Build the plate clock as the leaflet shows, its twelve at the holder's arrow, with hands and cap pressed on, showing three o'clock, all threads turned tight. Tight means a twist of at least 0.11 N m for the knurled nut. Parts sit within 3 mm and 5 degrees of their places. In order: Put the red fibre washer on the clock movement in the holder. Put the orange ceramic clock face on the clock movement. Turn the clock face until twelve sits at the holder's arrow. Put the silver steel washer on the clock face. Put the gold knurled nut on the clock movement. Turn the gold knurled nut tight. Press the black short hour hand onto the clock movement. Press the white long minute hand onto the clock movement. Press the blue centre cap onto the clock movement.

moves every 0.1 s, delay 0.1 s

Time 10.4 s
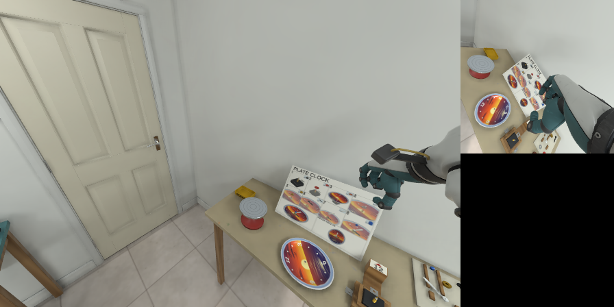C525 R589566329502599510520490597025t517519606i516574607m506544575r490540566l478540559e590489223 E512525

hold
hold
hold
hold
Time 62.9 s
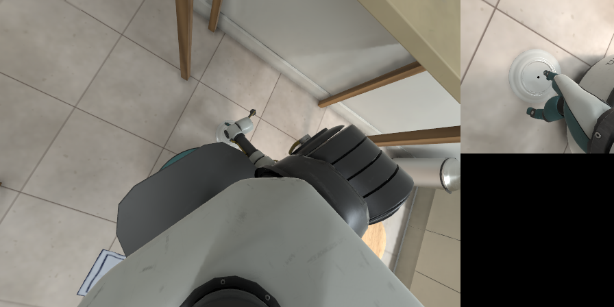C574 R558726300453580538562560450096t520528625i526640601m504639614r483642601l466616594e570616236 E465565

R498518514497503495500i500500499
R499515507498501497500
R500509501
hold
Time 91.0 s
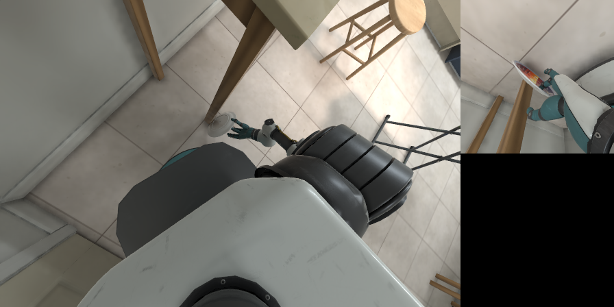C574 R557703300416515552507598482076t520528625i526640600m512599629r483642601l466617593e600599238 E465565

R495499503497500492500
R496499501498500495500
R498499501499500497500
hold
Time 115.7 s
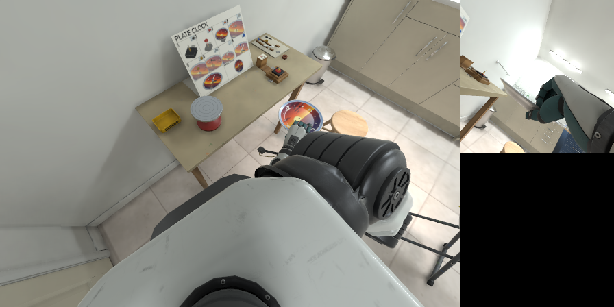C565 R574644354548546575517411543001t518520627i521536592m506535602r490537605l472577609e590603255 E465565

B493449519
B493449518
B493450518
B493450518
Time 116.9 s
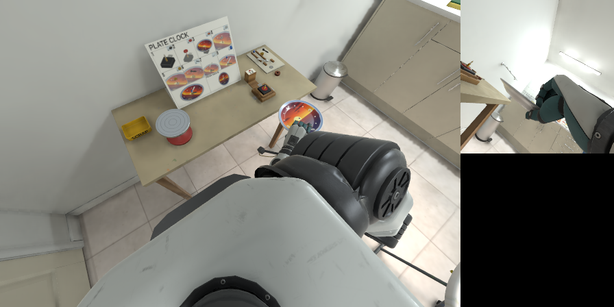C565 R574644354548546575517411543001t518520627i521536592m506535602r490537605l472577609e590603255 E465565

B494458515
B494460515
B494462514
B495463513
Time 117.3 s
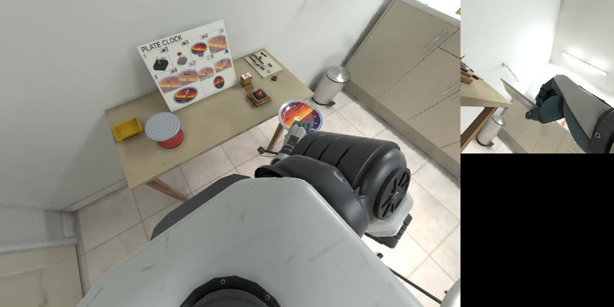C565 R574644354548546575517411543001t518520627i521536592m506535602r490537605l472577609e590603255 E465565

B495465512
B495468512
B495470511
B496472510
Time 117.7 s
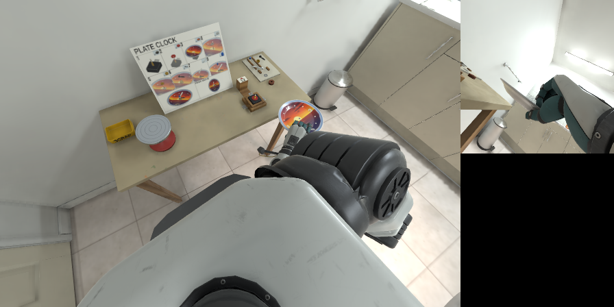C565 R574644354548546575517411543001t518520627i521536592m506535602r490537605l472577609e590603254 E465565

B496474509
B497477508
B497479508
B497481507
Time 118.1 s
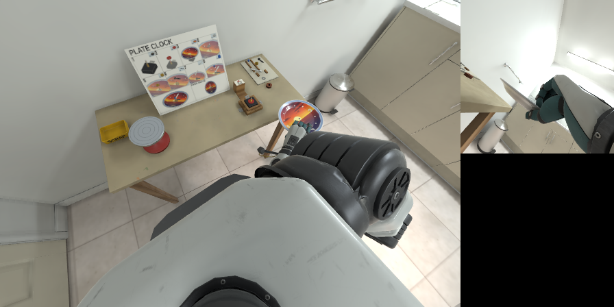C565 R574644354548546575517411543001t518520627i521536592m506535602r490537605l472577609e590603254 E465565

B497484506
B498487505
B499489504
B499492503
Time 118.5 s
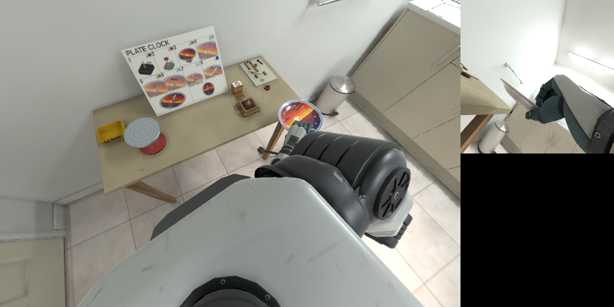C565 R574644354548546575517411543001t518520627i521536592m506535602r490537605l472577609e590603255 E465565

B499495502
hold
hold
hold
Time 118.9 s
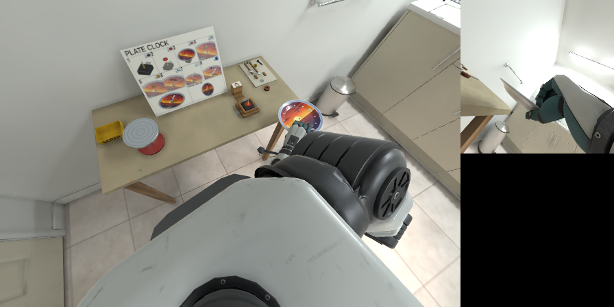C565 R574644354548546575517411543001t518520627i521536592m506535602r490537605l472577609e590603254 E465565

hold
hold
R499486500501497499500
R497474501501494499500
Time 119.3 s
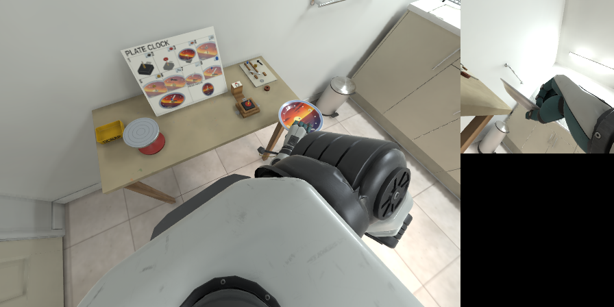C565 R574643354547546576517411543001t518520627i521536592m506535602r490537605l472577609e592602255 E465565

R487469506500490499500
R476474513500487500500
R463483520501485500500
R455493525501485499500
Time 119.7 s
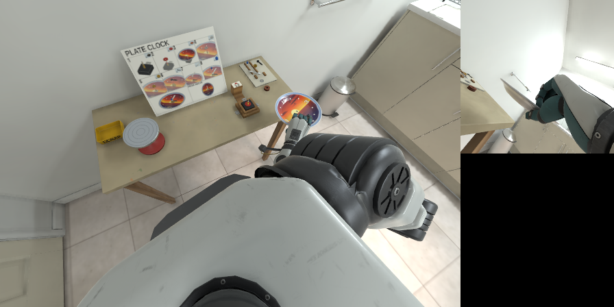C565 R565633359534546582510412546001t518520627i521537592m506535601r490537605l472577609e598595260 E465565

R452499527501485499500
R451500528501485499500
R452500527500485500500
R453500527500485500500
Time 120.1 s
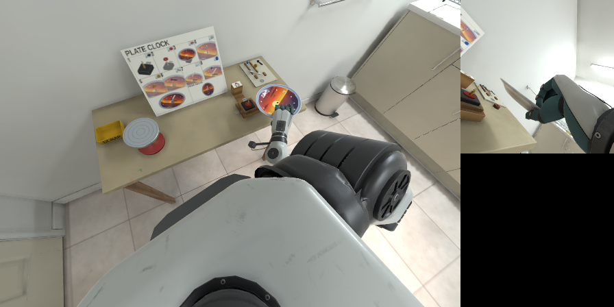C565 R547633370517546587500411546001t518520627i521536592m506535601r490537605l472577609e591604265 E465565

R452500527500485500500
R454500527500486500500
R462500522500488500500
R472499516501491500500
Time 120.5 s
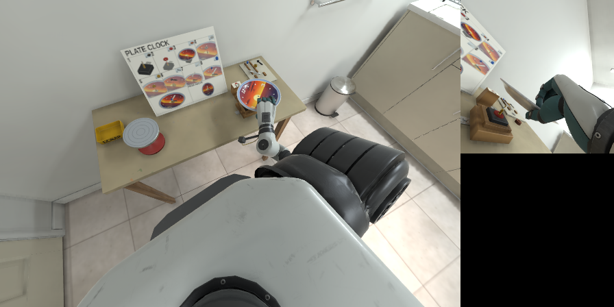C565 R529634380501546589491412546001t518520627i521536592m506535601r490537605l472577609e583611271 E465565

R485499507501495500500
R494498502
hold
hold
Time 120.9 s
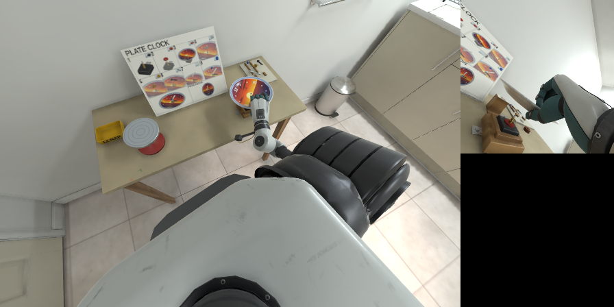C565 R525634382497546589489412545001t518520627i521536592m507535601r490537605l472577609e582612273 E465565

hold
R496504498
R493510497500500500500
R494513497
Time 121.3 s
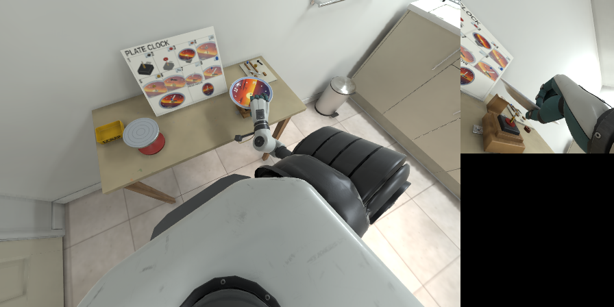C565 R524637381497546589489412546001t518520627i521536592m507535601r490537605l472577609e580613272 E465565

R496510498
R498506499
hold
hold
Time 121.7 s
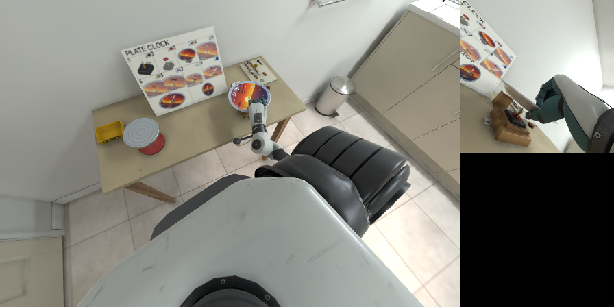C565 R524640381497546589489412546001t518520627i521536592m507535601r490537605l472577609e578615271 E465565

R499498499
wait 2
R499499499501500501500
R499501499500500501500
R499503500500500501500
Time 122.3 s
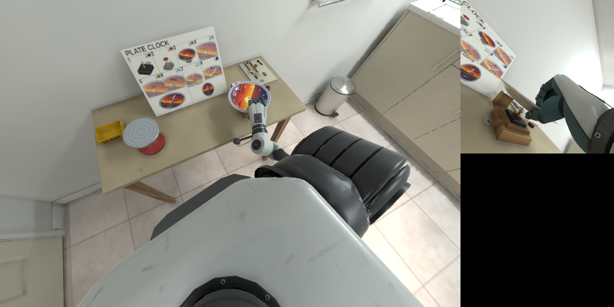C565 R524641381497547588490412546001t518520627i521536592m507535601r490537605l472577609e578615271 E465565

R499503500
R499504500
R499504499
R499504499
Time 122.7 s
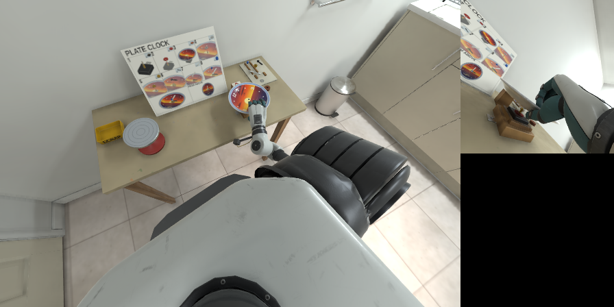C565 R524643381497547588490412547001t518520627i521536592m507535601r490537605l472577609e577615271 E465565

R499504499
R499504500
R499504500
R499503500
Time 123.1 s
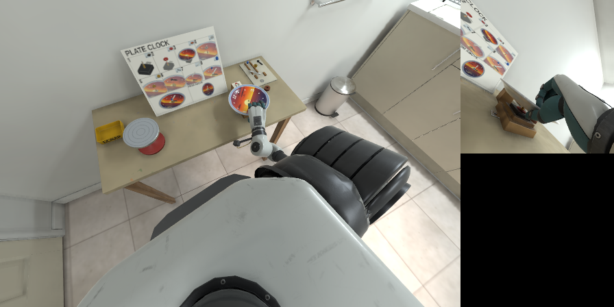C565 R524646381497547588490412547001t518520627i521536592m507535601r490537605l472577609e576616271 E465565

R499503499
R499504499
R499505499
R499504499
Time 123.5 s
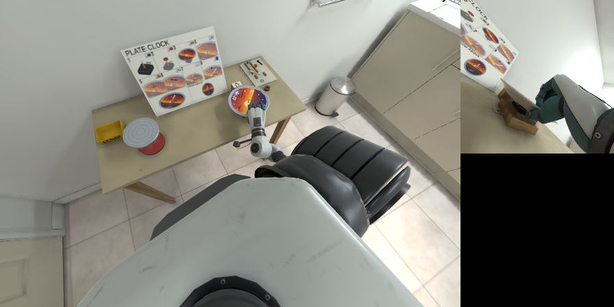C565 R524648381497547588490412546001t518520627i521536592m507535601r490537605l472577609e575617271 E465565

R499504500
R499504500
R499503499
R499498500
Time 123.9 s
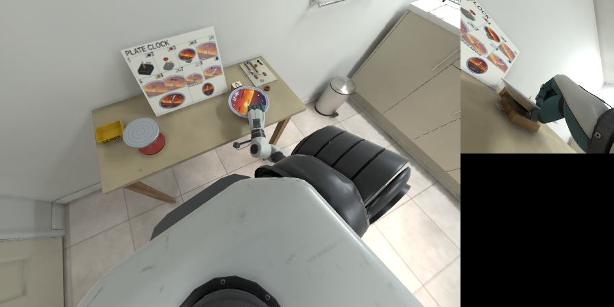C565 R524650381497547588490412546000t518521627i521537592m506535601r490537605l472577609e574617272 E465565

R499497500
hold
hold
hold
hold
